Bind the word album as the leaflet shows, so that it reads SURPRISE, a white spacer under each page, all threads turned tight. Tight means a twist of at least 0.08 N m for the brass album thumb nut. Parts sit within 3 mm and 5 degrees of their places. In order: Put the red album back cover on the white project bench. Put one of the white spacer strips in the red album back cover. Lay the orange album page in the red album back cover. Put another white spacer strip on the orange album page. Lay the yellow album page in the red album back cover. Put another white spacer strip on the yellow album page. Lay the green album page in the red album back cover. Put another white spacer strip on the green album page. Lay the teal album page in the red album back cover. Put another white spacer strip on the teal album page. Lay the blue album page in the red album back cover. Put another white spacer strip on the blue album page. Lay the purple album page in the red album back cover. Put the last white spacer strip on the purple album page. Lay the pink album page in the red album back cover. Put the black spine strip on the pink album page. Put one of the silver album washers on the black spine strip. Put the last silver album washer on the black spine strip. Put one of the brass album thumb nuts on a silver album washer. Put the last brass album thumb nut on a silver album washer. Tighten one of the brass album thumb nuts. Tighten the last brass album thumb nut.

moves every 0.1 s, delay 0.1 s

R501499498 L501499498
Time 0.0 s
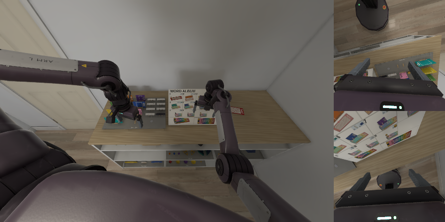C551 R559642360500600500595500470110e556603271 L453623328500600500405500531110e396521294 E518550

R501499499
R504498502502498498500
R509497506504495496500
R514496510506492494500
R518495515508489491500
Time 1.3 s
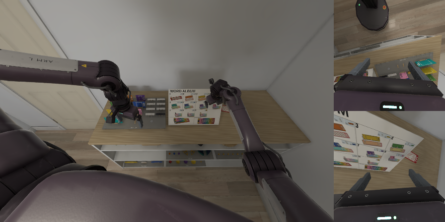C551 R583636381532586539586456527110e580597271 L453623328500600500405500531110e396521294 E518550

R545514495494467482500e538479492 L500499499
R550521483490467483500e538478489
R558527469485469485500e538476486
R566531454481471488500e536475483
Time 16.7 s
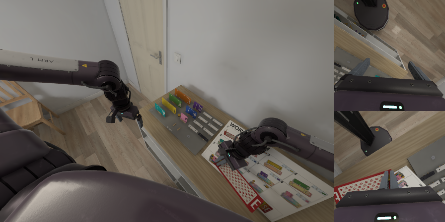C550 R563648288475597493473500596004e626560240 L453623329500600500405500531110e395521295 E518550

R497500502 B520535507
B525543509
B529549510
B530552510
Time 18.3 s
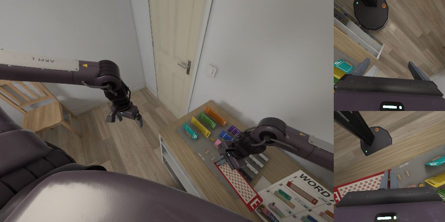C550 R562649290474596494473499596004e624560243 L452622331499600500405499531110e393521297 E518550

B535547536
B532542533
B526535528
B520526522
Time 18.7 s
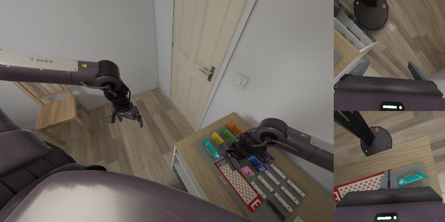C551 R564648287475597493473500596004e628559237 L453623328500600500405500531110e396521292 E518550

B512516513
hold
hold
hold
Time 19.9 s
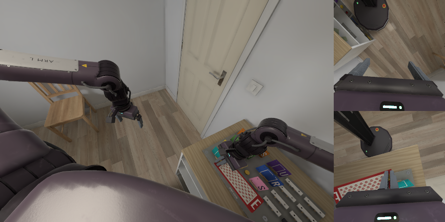C551 R564648288475597493473500596004e627560239 L453623329500600500405500531110e395521294 E518550

E477501
E446501
E413502
E388503
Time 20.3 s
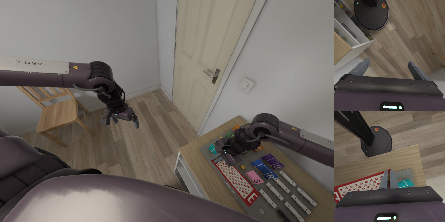C551 R558648293476597491464500593004e626560250 L445623324500600500402500522110e390521285 E513551

E379503
E387503
E412502
E447501
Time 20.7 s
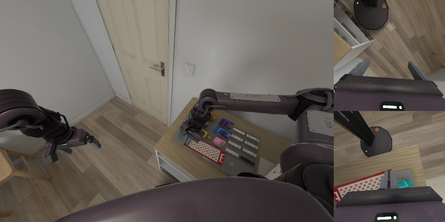C551 R522648313483597481424500565004e601559307 L407622287500600500404500473110e377520226 E485551

hold
hold
hold
hold
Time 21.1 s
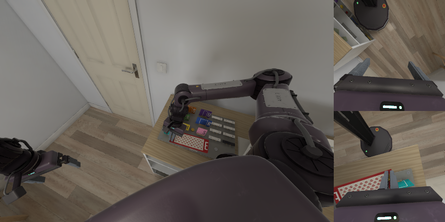C551 R506648315487597478414500551004e586559324 L398622269500600500410500456110e380520204 E474552

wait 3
L500499500
L498500501501501499500
L495500502503501498500
L493500503505501497500e499505490
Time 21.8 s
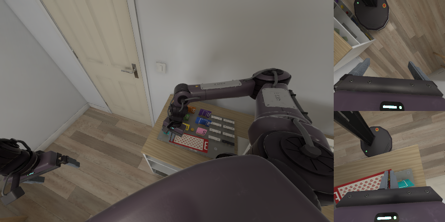C551 R506648315487597478414500550004e585559324 L397622269501600501410501457110e380521203 E474552

L491500505506502496500e499505489
L488501506507503496500e499508487
L486502508509504495500e498513483
L485502510511505495500e498516481
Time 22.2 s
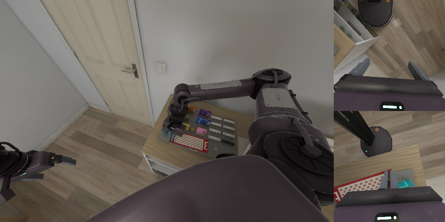C551 R506648315487597478414500550004e585559324 L392623272507599511409511461110e380524197 E474552

L483503511513505495500e499518481
L482506512514506495500e499521481
L482508513516507496500e499527481
L484509515518509497500e499533482
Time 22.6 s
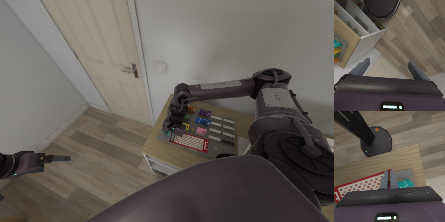C551 R506648315487597478414500550004e586559324 L385625278517594529407525473110e379533188 E474552

L486512517520510499500e501535485
L489516520521510500500e501539489
L494518524522511502500e503544494
L500521526523513504500e503548499
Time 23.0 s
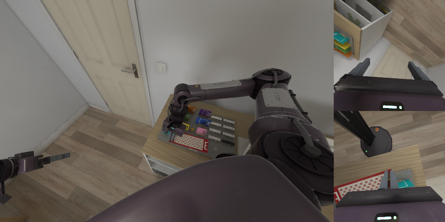C551 R506648316487597478414500550004e586559325 L378632287525581553405532496110e380549181 E474552

L507522533524514507500e504550506
L514524538524514509500e505550513
L523522545524515511500e506549522
L533522550523516513500e507547531
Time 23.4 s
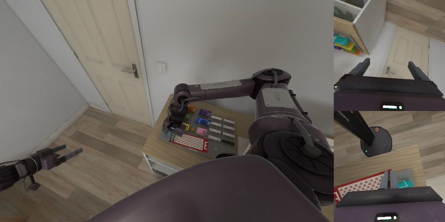C551 R506648316487597478414500550004e586559325 L382642303532561573405517527110e381569183 E474552

L543521553522516514500e509544538
L552518555521517515500e510538544
L560513555519517516500e511532550
L567509554517518516500e513525554
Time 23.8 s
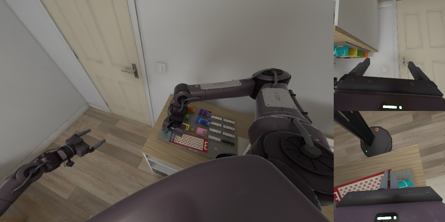C551 R506648315487597478414500550004e586559324 L401652326541544580415484551110e385588198 E474552

L572505551516518516500e516518557
L575501548515519517500e517511559
L574498543514519518500e519505559
L572494538514519519500e520499557
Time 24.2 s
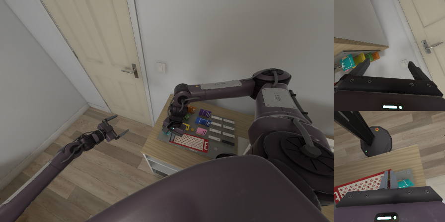C552 R506648315487597478414500550004e585559324 L432654349553536576441452564110e391596222 E474552

L569492532514519520500e521492554
L563491527513518520500e523488551
L557490523513518520500e524485547
L552490520513517520500e524483543
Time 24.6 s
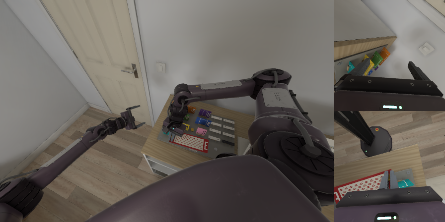C552 R506648315487597478414500550004e585559324 L461651363563539567479426563110e399594245 E474551

L545491517512515519500e524481538
L538491514511514518500e524480533
L532491512510512517500e523481529
L526491510509511516500
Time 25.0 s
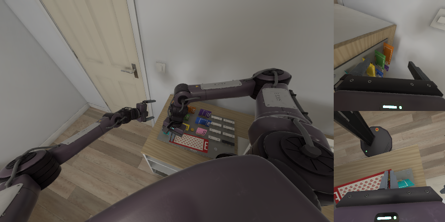C552 R506648315487597478414500550004e585559324 L480648371565546560516414549110e409585262 E474551

L521491508508510514500
L517492507507508512500
L514493505506506510500
L509494504505505508500
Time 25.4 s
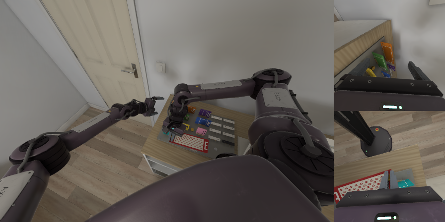C552 R506648315487597478414500550004e585559324 L489644376563553556540415535110e416578270 E474552

L506495502504504506500
L503497501
L502498499501501501500
L500498498
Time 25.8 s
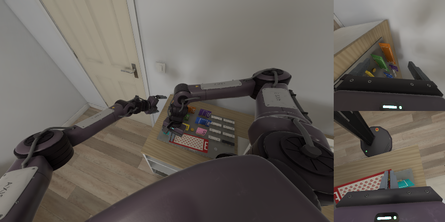C552 R506648315487597478414500550004e585559324 L492643378562555556547417529110e420575273 E474552

hold
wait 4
L499498497
hold
L499498497
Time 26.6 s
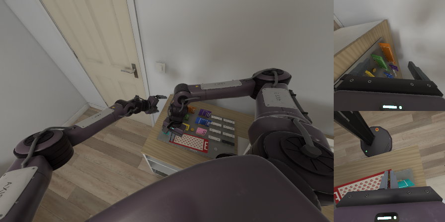C552 R506648315487597478414500550004e585559324 L492643377562555556548417529110e419575273 E474552

hold
hold
R490507497
R479516495500501500500
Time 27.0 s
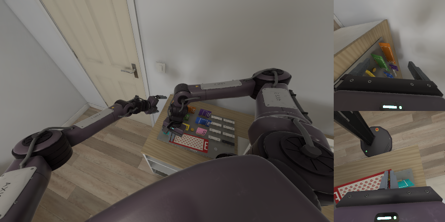C552 R506648315487597478414500550004e585559324 L491643377562555556548417529110e419575273 E474552

R468525493500502499500
R460532493501502499500
R457535491501502500500
R456536491501503500500
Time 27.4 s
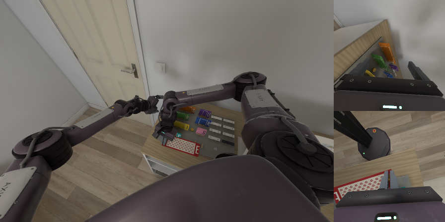C552 R493659313487597478415501552004e571566328 L491643377562555556548417529110e419575273 E474552

R459536491
R464535492501502500500e457520497
R477529495
R490521498
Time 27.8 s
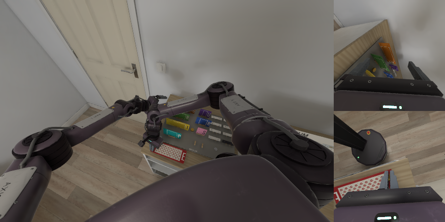C552 R475675309487597478416501555004e552577328 L492643377562555556548417529110e420575273 E474552

R498512499
R500505499
hold
hold
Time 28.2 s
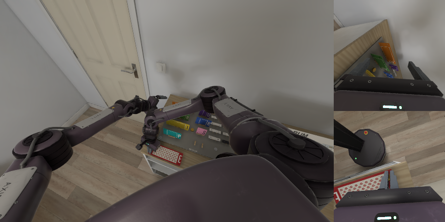C552 R473682309486597479417500555004e548580327 L492643377562555556548417529110e420575273 E474552

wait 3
R500499499
hold
R499499499
hold
hold
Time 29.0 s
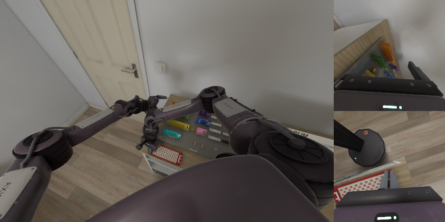C552 R472682309486597479417500555004e548580327 L492643377562555556548417529110e420575273 E474552

hold
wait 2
R501501499
R501503499
R501503498499501500500
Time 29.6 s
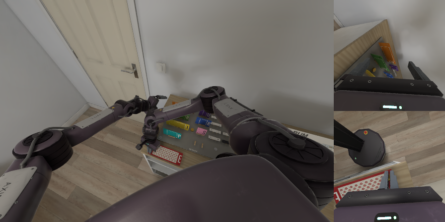C552 R473682309486597479417500555004e548580327 L492643377562555556548417529110e420575273 E474552

R501503498
R501501499500500500500
hold
hold
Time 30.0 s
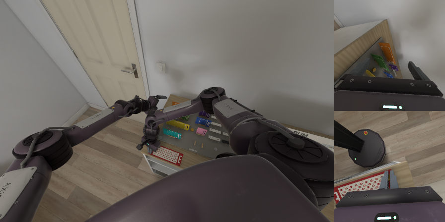C552 R473684309486597478417500556004e548581327 L492643377562555556548417529110e420575273 E474552

R500500499500500500528
hold
hold
hold
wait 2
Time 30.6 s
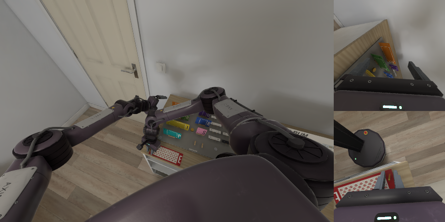C552 R473684309486597478417500556030e548581327 L492643377562555556548417529110e420575273 E474552

R499497498
R499485498
R502471499500501500500
R513463497500504499500
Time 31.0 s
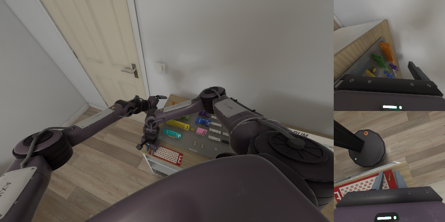C552 R473681309486597478417500556032e549580327 L492643377562555556548417529110e420575273 E474552

R526464495501508498500
R544479493501514497500e543486499
R558494491501519496500
R564502490501521495500
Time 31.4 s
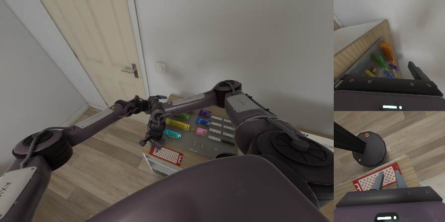C552 R484668307485597481425501566032e563573328 L492643377562555556548417529110e420575273 E474552

R565503489501522495500
R564503490501522496500
R564503490501521496500
R564502490501521495500
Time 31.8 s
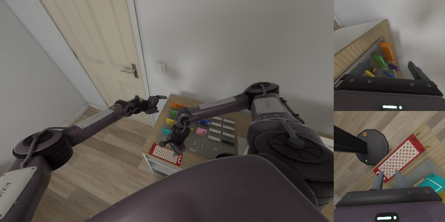C552 R512669304486598488451504587032e589570319 L492643377562555556548417529110e419575273 E474552

R564502490502521495500
R564503494502521495500
R563502501501522495500
R560502514501522495500
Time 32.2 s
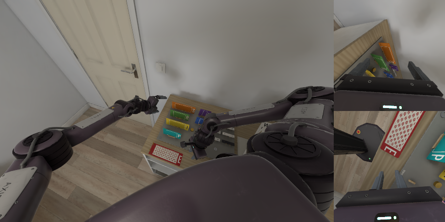C552 R541670301490599494482504598032e610559301 L491643377562555556548417529110e419575273 E474552

R555502529502521496500
R545502543501518496500
R536502551501516496500
R530502555501515497500
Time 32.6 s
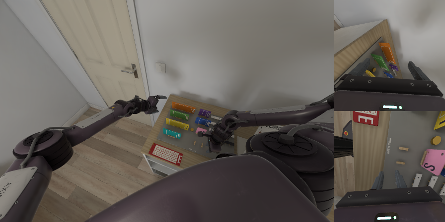C551 R565671314496600498513503599032e617551291 L491643378562555556548417529110e419575274 E474552

R526504551501514497500
R516510534501509498500
R507515515501504499500
R503512504
